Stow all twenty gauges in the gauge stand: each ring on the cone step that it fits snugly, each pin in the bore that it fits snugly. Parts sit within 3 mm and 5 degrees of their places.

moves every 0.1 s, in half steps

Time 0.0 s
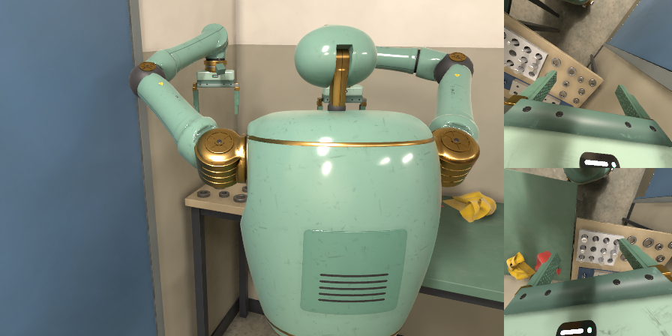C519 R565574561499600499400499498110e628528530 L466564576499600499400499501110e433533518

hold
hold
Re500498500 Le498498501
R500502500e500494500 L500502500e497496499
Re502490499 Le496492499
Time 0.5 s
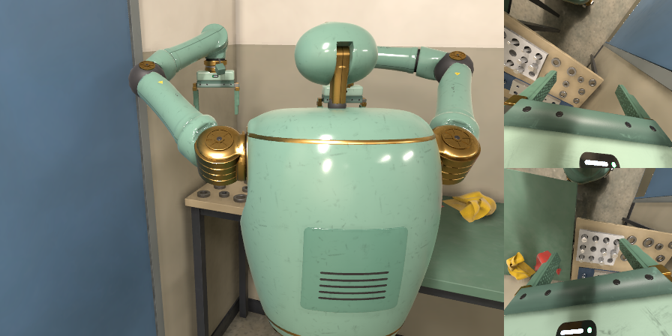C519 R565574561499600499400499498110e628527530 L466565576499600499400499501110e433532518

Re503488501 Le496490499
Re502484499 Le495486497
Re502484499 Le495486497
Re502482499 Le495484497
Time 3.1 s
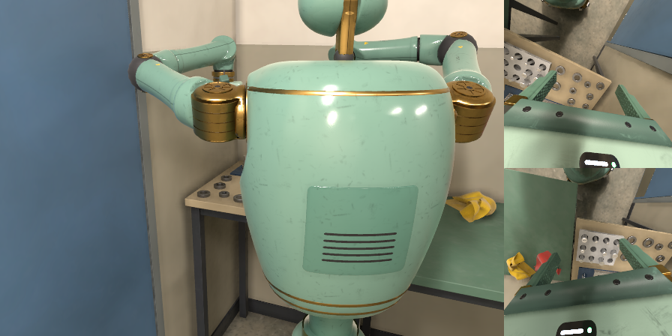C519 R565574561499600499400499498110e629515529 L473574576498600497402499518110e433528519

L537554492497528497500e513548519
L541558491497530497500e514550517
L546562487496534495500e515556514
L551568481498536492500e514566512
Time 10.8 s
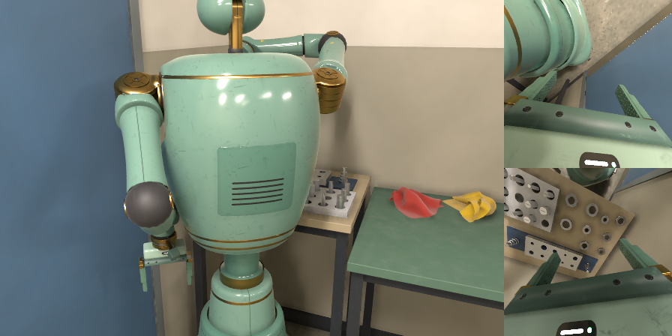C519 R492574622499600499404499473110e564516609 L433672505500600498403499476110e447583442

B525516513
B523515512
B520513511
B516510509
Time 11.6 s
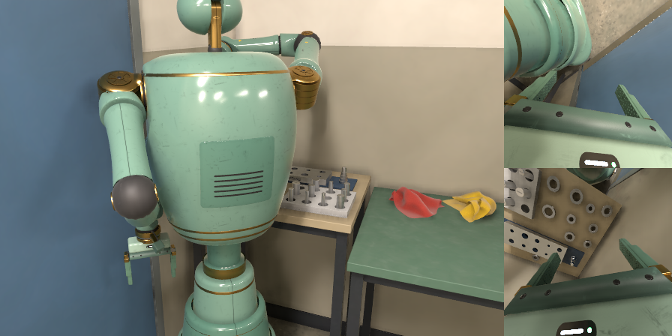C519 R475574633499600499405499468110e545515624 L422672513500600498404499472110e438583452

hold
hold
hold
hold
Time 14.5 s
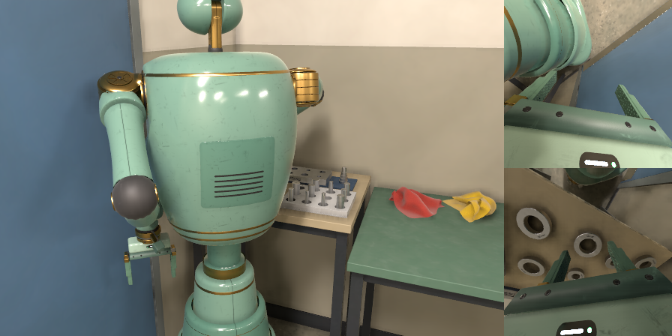C519 R489644609496600508405499468070e550556626 L422672513500600498404499472110e438583452

R498520501
R500522500
R500518500
R500512500
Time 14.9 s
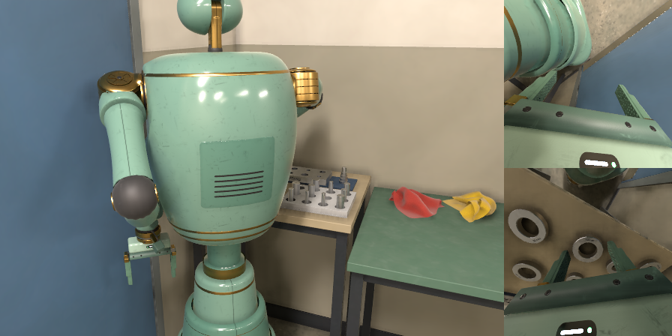C519 R489648609496600508405499468070e549559625 L422672513500600498404499472110e438583452

R500508500
hold
hold
R500500500502500499460
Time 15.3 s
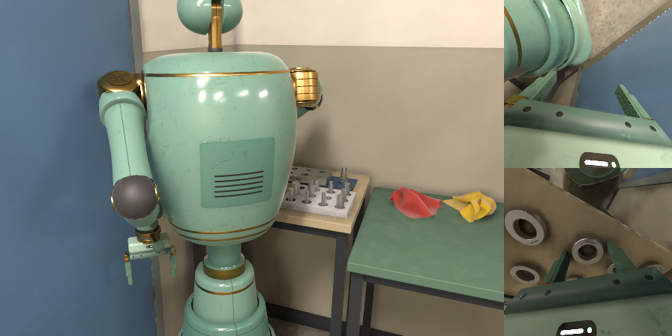C519 R489649609496600508405499468070e549560625 L422672513500600498404499472110e438583452

R500498500502500499460
R500498500500500500460
R498498501500500500490
R500498500500500500490
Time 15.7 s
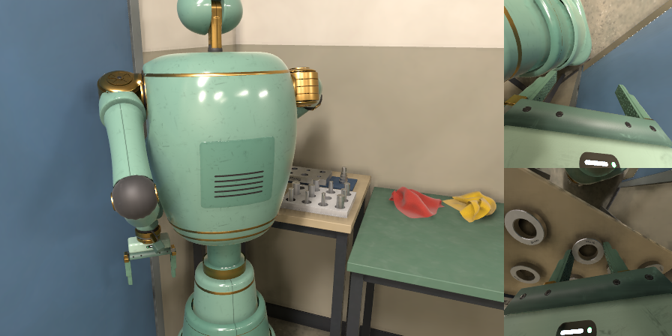C519 R489649609496600509405499468055e549560625 L422672513500600498404499472110e438583452

R500498500500500500490
hold
R499490504
R500478513500502500500
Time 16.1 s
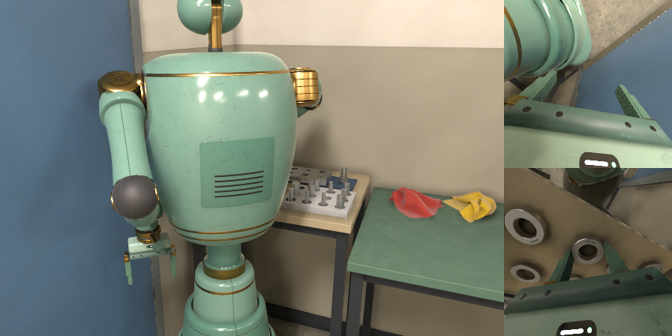C519 R489648609496600509405499468055e549559625 L422672513500600498404499472110e438583452

R502466537500508500500
R502458565500514500500
R505458585500518500500
R506460597500522500500
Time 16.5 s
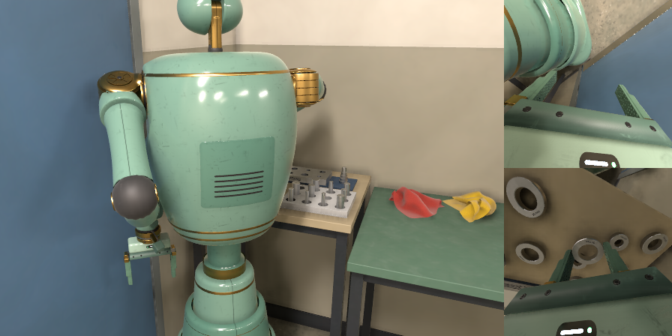C519 R490640622497600509403499477055e553552626 L422672513500600498404499472110e438583452

R508462601500522500500
R508464601502522499500
R504468604502522499500
R502472604500522500500
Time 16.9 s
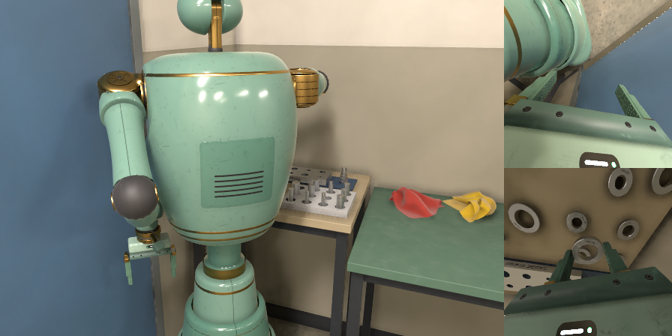C519 R491633644499600509400499494055e554547626 L422672513500600498404499472110e438583452

R504476602501522502500
R505480599503522501500
R503480600502522499500
R503482600502522499500
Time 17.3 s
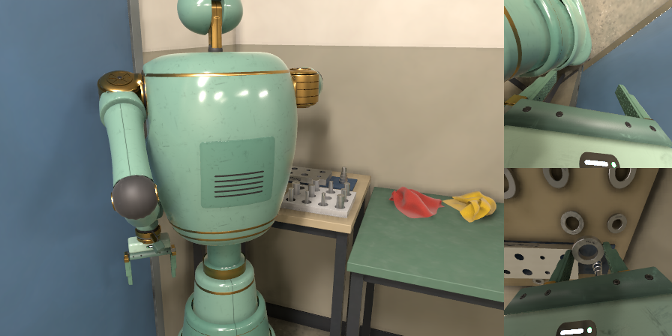C519 R492629666500600509401499511055e548547628 L422672513500600498404499472110e438583452

R501488601502522499500
R501492599502520499500
R501496575502514499500
R500502544504510499500
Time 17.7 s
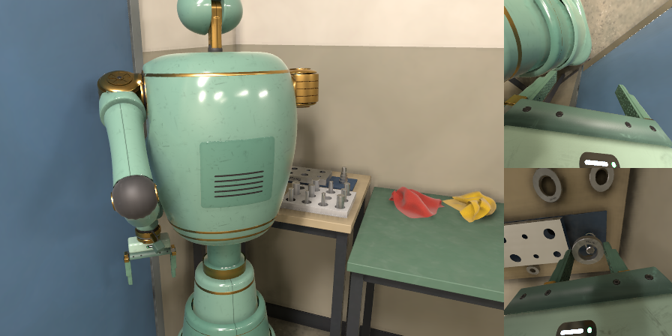C519 R492627686501600508403499525055e534550629 L422672513500600498404499472110e438583452

R500508519
R499510504
hold
hold
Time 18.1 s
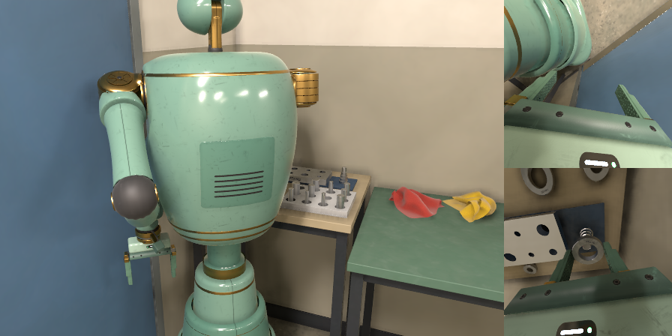C519 R492629688501600510404499527055e531551629 L422672513500600498404499472110e438583452

hold
R501512497
R503526497
R504536499
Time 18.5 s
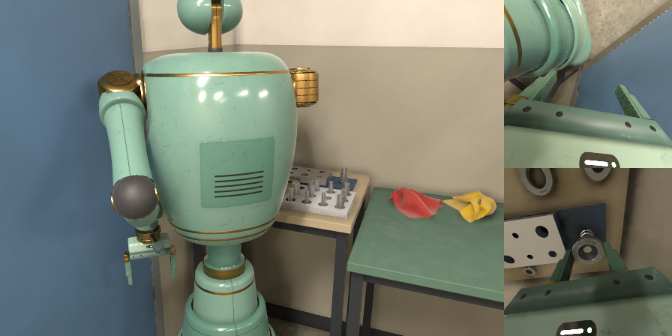C519 R492631688502600510404499527055e530553628 L422672513500600498404499472110e438583452

R504538499
R502538499500500500500
R501538497
R499536498
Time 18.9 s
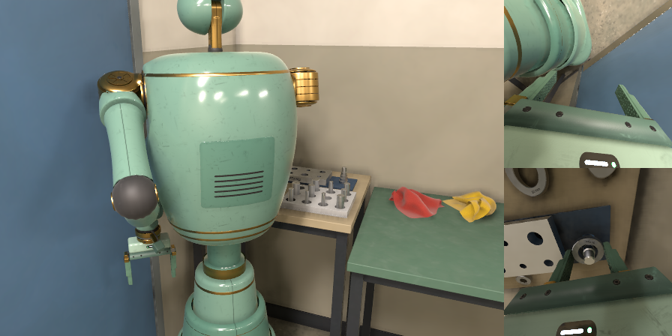C519 R492640688501600509404499527055e527559627 L422672513500600498404499472110e438583452

R500530500
R502524499
R502518499
R504516499
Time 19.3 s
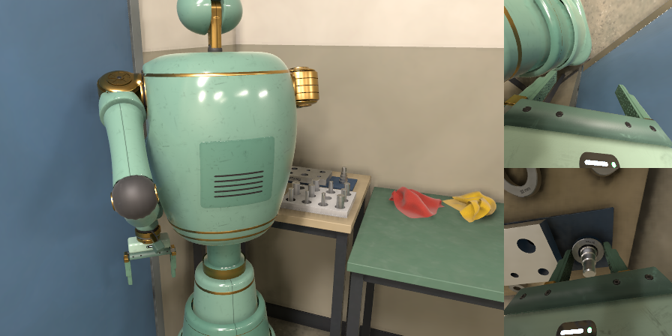C519 R492646688501600510404498527055e524563626 L422672513500600498404499472110e438583452

R502510499
hold
hold
R502500499500500500514
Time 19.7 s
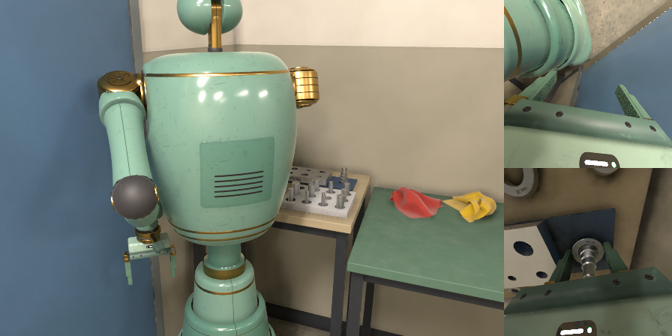C519 R492647688501600510404499527055e522564625 L422672513500600498404499472110e438583452

R504500499500500500511
hold
hold
R497496499
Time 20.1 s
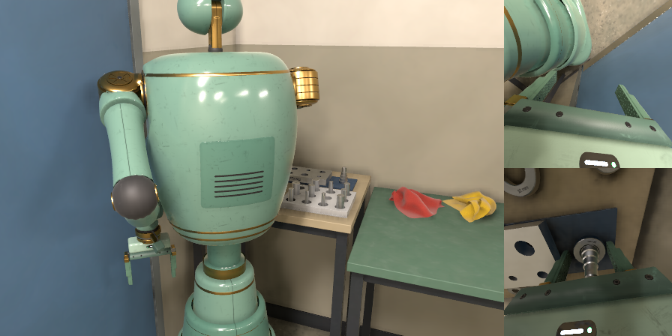C519 R493647688501600510404499527066e523564625 L422672513500600498404499472110e438583452

R497482499
R499464498
R503446484500506500500
R508438466498512501500
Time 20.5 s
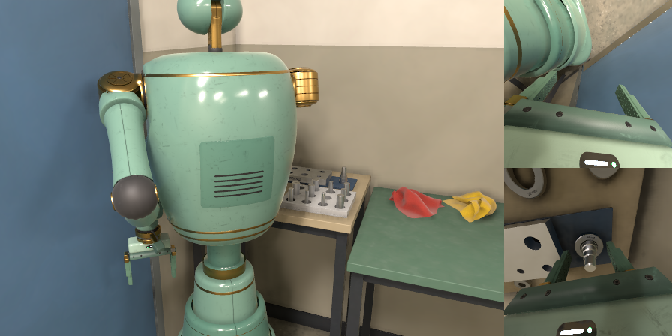C519 R492640686502599510404499529066e529558627 L422672513500600498404499472110e438583452

R516444438498520501500
R523454415500530500500e592458499
R523472398498534501500
R521486390498534501500
